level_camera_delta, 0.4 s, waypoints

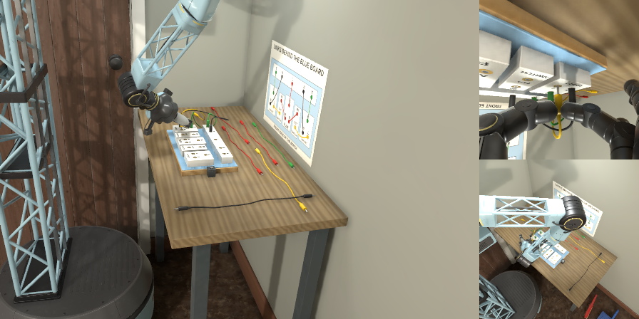R -168 539 1358, 43 60 68, -81 -7 58, 3, tips 0 -14 158, 30 94 176, 0 12 162, -30 94 176. Camera 616, 4 44 90, 100 -8 0

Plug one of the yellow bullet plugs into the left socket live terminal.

R500501500500500500497t500507495i500500500m500487492r500500501
